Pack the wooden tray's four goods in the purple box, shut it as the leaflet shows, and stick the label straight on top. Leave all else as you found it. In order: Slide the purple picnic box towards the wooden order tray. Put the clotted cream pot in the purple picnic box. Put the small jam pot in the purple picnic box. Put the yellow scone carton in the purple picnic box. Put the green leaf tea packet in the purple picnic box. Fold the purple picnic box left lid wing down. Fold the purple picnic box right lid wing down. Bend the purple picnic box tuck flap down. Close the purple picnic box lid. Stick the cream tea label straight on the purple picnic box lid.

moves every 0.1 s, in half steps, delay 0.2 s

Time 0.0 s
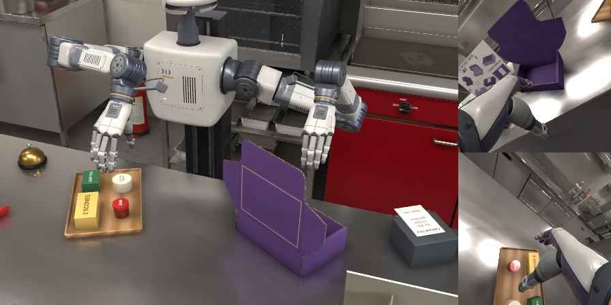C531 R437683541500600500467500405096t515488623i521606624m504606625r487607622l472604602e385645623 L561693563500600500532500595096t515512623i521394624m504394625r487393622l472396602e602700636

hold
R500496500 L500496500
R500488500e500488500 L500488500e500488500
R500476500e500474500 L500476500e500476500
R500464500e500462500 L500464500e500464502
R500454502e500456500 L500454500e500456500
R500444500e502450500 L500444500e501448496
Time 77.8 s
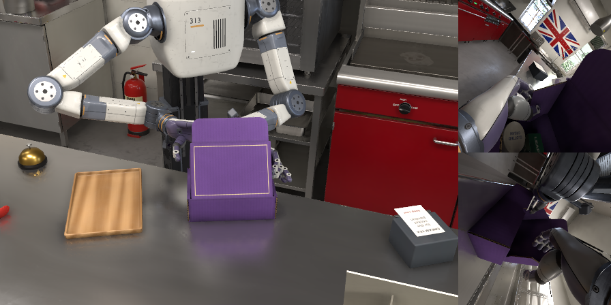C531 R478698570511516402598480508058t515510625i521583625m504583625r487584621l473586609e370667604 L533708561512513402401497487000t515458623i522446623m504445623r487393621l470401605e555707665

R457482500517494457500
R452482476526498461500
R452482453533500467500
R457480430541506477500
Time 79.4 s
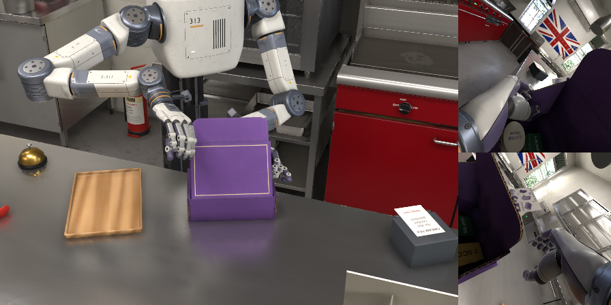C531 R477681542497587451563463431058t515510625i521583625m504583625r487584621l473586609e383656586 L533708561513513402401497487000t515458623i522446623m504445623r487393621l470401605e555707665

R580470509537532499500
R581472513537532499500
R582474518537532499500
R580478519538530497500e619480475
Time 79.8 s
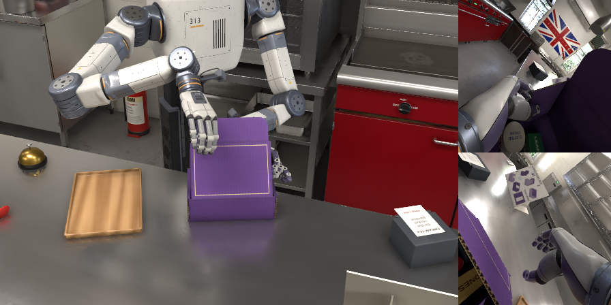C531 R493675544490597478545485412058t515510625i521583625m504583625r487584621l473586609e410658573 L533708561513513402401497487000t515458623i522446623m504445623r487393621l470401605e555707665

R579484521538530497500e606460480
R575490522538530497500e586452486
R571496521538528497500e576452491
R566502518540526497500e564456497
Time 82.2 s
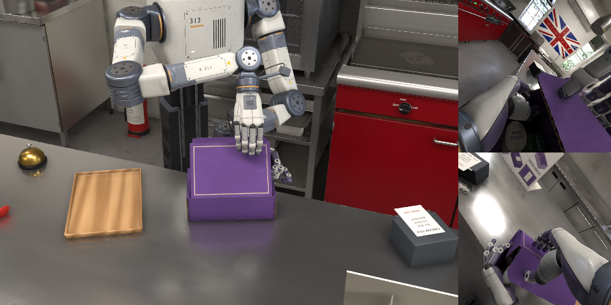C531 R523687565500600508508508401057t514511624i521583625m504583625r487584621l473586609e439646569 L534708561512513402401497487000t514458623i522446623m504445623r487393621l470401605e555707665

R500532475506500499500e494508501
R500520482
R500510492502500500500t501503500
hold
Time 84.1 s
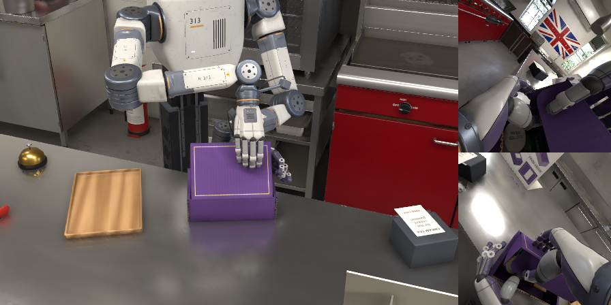C531 R523693560500600510508510401059t515509625i521583625m504584625r487583621l473585609e438647569 L533707562513513402401497487044t515483625i521424625m504424625r487393621l472405607e555707666

R500506500498500501500 L499488588500502500500r500506500l500509501
R500508500 L519486591i500499500r500507500l499506501e528518581
R500508500498500501500 L555486579r500509500l500505500e530518600
R500510502496500501500t500505500i500498500 L589486556500500500500r500510500e547504594
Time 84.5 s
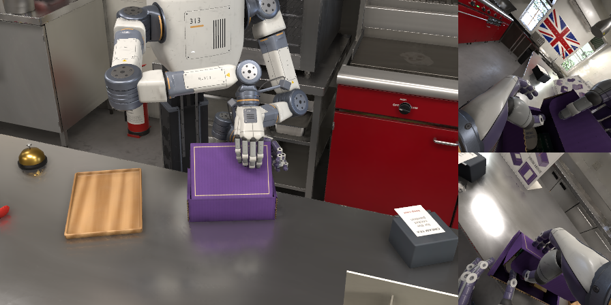C531 R523694560500600508508508401058t515510624i521582625m504583625r487579621l473580609e438647569 L535705580511514402401497489044t515483625i521424625m504424625r488401621l472418609e560711678

R499514506490500500500t500503500i500499500m501499500 L608482532r500510500l500502500e558490576
R500518510484500500500t500502500 L614476513r500509500e553484560
R499520514480500499500t500501500i499500500 L616474505r500509500e537488562
R499520514480500499500m500501500 L611478500501500494500r500509500e519492556
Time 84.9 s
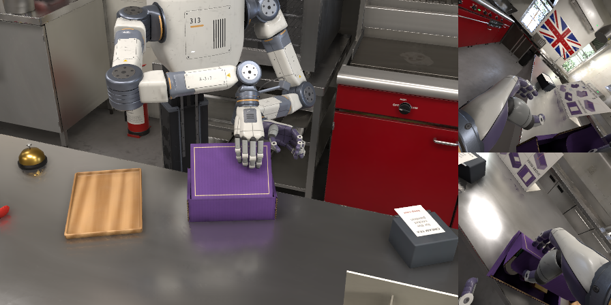C531 R523696562500600499508499400059t515509624i521582625m504583625r487579621l473580609e439648569 L557701586511514402401497489044t515482625i521423625m504424625r488413621l472421609e570710695

R499520514480500499500i500501500 L603484492508502483500r500508500e528484536
R499520514480500499500t500502500 L587494480512502474500e541476510
R499520512480500499500t500505500i500498500m500499500 L563502470516502469500e540474489
R499518512480500499500t500507500i500497500m500498500 L544510463519502465500e531478481
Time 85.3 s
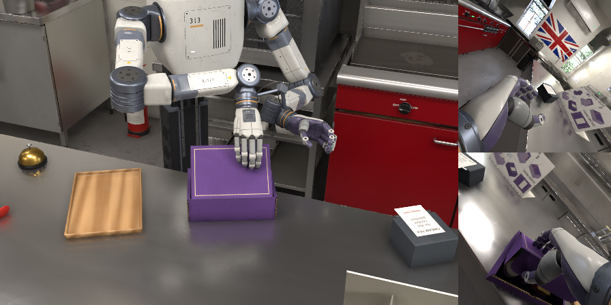C531 R523698564501599487508487401061t515508624i521584625m504585625r487580621l473580609e441650569 L575698585511517402401507490044t515482625i521423625m504424625r488422621l472421609e577706703

R497518512478500499500t500509500i500496500 L536510463519504463500e528480478
R499518512478500497500t500508500m500498500 L535510465517504463500e526482477
R499518512480500499500t500505500 L535510465517504463500e524482477
R499518514480500499500t500502500i500498500 L536510463519504463500e522480476
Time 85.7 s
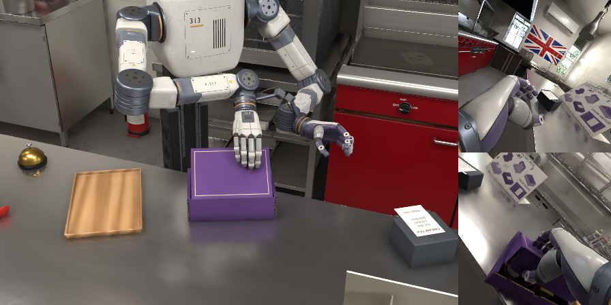C531 R523702567503596471507471405058t515511624i521584625m504584625r487580621l473580609e444652570 L585700577515527405407536496044t515482625i521423625m504424625r488423621l472421609e583702698

R499518514480500499500t500501500m500499500r501500500 L536510463519504463500e520480476
R499518514482500498500t499500500 L533510465519504465500e518480478
R499514514486500499500i500499500 L535510467517504465500e518480476
R500510510494502501500t500501500 L535510465517504463500
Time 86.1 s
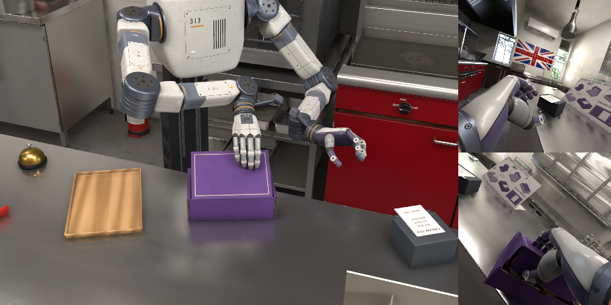C531 R522705569504591458507458409060t515509624i521584625m504584625r488580621l473580609e447655572 L592703570520535409419559505044t515482625i521423625m504424625r488423621l472421609e587698693

R501504504508500502500t500503500i500498500r499500500 L536512463519504463500
R500498500518500502500t500505500i500496500m500497500r499499500 L534512463519504465500
R500496500520500501500t500505500 L533510465519504465500
R500498502522500501500t500503500 L535510465517504463500
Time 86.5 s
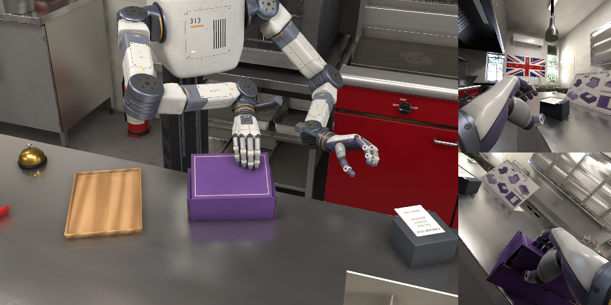C531 R522705570503592462507462408059t515511624i521584625m504585625r487581621l473580609e447656572 L599705563526540412435574514044t515482625i521423625m504424625r488423621l472421609e590694688

R500498502522500501500t499500500i500497500m500497500 L535510465517504463500
R500498500522500503500t500498500i500498500m500498500 L535512465519504465500
R500498500522500503500t500497500i500500501r500504500l500504500 L533512465519504465500e510476467
R500498500522500501500i500500501 L535510465517504465500
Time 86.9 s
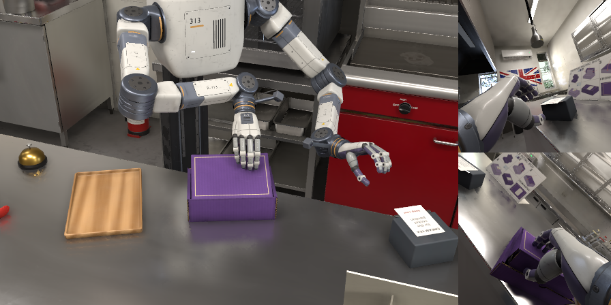C531 R522704571502597476507476403057t515513624i521583625m504585626r487580621l473580609e445655571 L606707556535543417456586526044t515482625i521423625m504424625r488423621l472421609e592691682

R500500500522500501500i500499500m499496500 L535510465517504463500
R500502498522500501500i500499499m499495499l500503500e488496497 L533512465519504463500
R500504498522498501500i500499499 L533512465519504465500
R500502498522500501500m500495499 L530510468516504469500
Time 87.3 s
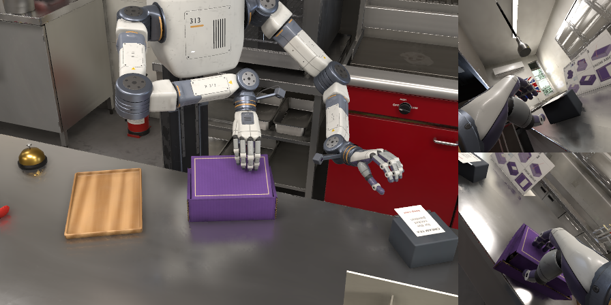C531 R522704571501600492507492401059t515511624i521583625m504586625r487584621l473585609e442655571 L615710548545543422483590540044t515482625i521423625m504424625r488423621l472421609e593687675

R500504502522500501500m500495500 L524508475512502474500
R500504500522500501500m501495500 L516506483508500483500
R500506500522500501500m501495500 L508502492504500493500
R500508500520500501500
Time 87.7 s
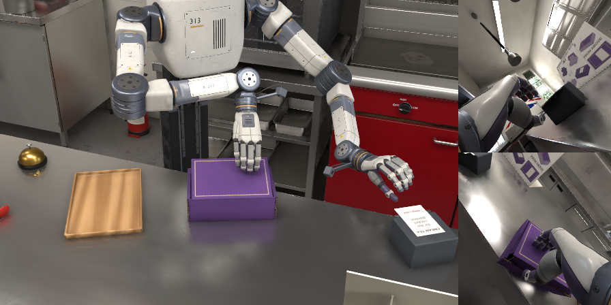C531 R522704571500600505507505400058t515511624i521583625m503584625r487584621l473586609e440655570 L619712544551542424498588547044t515482625i521423625m504424625r488423621l472421609e592684669

R500512500520500501500
R500518502518500502500
R500526502m500500501
R500526502504500501500m500503501 L500502500
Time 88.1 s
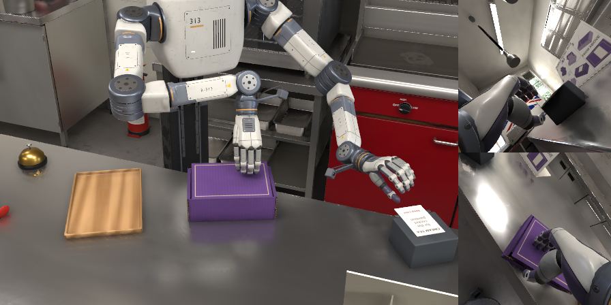C531 R522706572499598519507519402056t515511624i521584625m504580625r487584621l473586609e439656571 L619711543551542424498588547044t515482625i521423625m504424625r488423621l472421609e592683668

Rm500503500
R500496502i500499501
R500468500m500502500e501478494
R493442494500494500500
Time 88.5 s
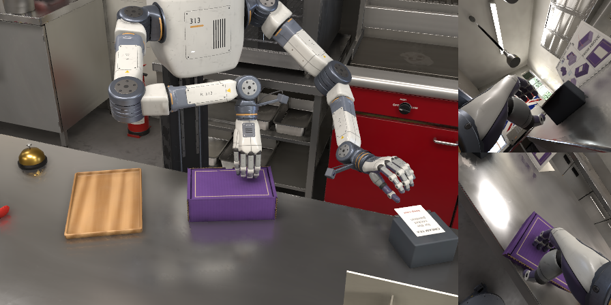C531 R522708572499598521507521402058t515511624i521584625m504583625r487584621l473586609e439658571 L619712544551541424498588547044t515482625i521423625m504424625r488423621l472421609e592684668

R478432489500482500500
R462446485502470500500
R455464481502464500500
R452480478502460500500
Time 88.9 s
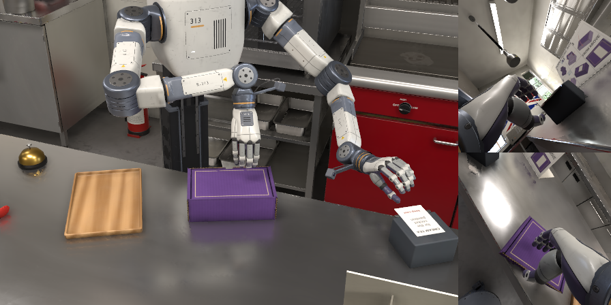C531 R518697571496598521518521404058t515511624i521583626m504584625r487584621l473586609e433651569 L619712543551542424498588547044t515482625i521423625m504424625r488423621l472421609e592684668

R450488478500458500500
R452488478500460500500
R451486480500460502500
R451486480501460502500
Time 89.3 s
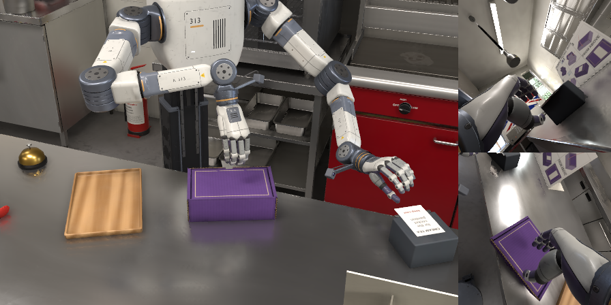C531 R508693566490598519544522413058t515511624i521583626m504584625r487584621l473586609e418648570 L619712543551542424498588547044t515482625i521423625m504424625r488423621l472421609e592683668

R450488478502460500500e437482514
R450488478502460500500 L500500500
R449486480500460500500
R451486480500460500500
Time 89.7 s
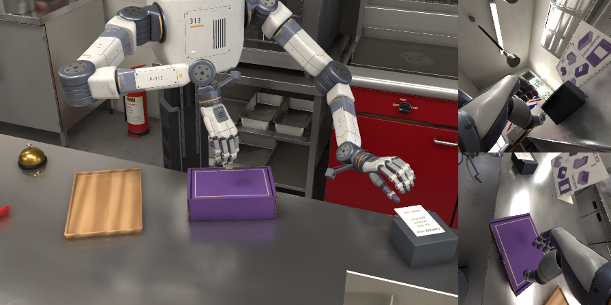C531 R497691562484597516567523429058t515511624i521583626m504584625r487584621l473586609e405645572 L619712543551542424498588547044t515482625i521423625m504424625r488423621l472421609e592684668

R451488480500458500500
R451488480500460502500
R452488478500460502500
R452488478500460502500
